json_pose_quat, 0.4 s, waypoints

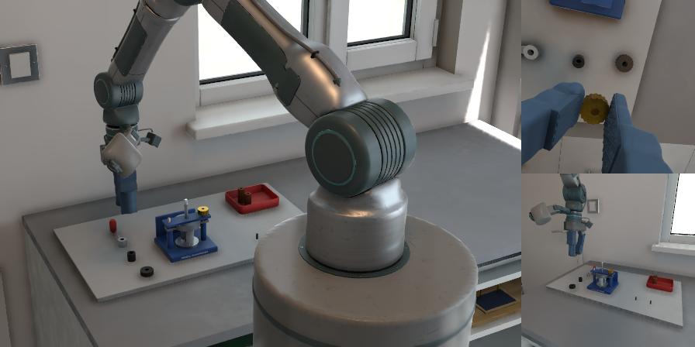R 589 176 158, -14 2 -99, -98 11 14, 22. Base. Camera -915 680 977, 80 -43 -43, -47 -88 1
{"arm": {"position": [0.589, 0.176, 0.158], "rotation": [0.043, 0.665, -0.743, -0.054], "gripper": 0.022}, "base": [0.000, 0.000, 0.000]}

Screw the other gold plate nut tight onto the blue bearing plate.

{"arm": {"position": [0.600, 0.122, 0.159], "rotation": [0.067, 0.926, -0.370, -0.024], "gripper": 0.013}}
